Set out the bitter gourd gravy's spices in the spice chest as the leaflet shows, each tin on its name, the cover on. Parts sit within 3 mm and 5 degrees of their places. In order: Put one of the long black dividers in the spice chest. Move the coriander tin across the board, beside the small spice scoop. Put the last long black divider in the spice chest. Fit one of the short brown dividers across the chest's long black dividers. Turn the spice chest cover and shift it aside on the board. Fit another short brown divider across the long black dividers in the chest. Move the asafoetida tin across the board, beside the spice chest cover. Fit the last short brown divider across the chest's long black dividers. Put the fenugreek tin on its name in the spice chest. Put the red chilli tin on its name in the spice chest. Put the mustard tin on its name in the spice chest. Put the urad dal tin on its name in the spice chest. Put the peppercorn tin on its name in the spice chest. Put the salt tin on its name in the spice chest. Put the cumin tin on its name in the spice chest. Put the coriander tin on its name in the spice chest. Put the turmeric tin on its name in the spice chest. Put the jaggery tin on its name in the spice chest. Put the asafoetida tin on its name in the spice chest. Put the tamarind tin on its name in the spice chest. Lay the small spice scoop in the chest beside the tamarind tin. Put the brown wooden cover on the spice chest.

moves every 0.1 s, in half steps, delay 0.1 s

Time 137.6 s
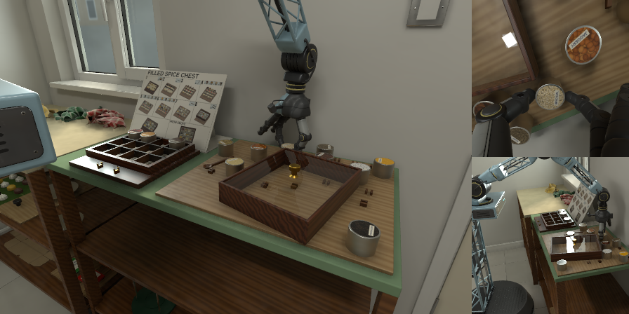C524 R545579464499600503449497586053t500460676i530624657m500536678r470624657e490432397

Rt500505499m500490498r500499501
Rt500518495i500497503m500472491r500494505
R500498500t500531490i500493506m500457482r500493506
R500488500t500533488i500491508m500454479r500492506
R500472500t500534489i500492506m500453479r500492506
R500446500i500491506r500492506e486466493
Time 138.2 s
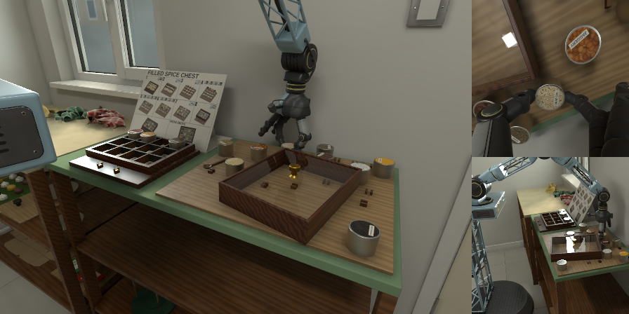C524 R545577464499600503449497586048t500462675i530617663m500534678r470617663e489431397

R499422502i500494504r500492505e477452487
R489400502500496500500t500532489i500498501r500492505e473438479
R474394502499486502500r500492505e469432474
R437420507499466502500r500492505e463436479
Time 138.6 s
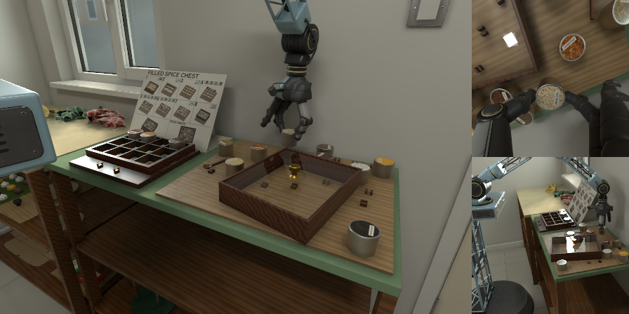C524 R544563464499600503448497585048t500463675i530605672m500535678r470608669e485422394

R399458516499446502500r500492505e462448488
R377490520499434502500e463460494
R375500519500432500500
R375504516500432500500
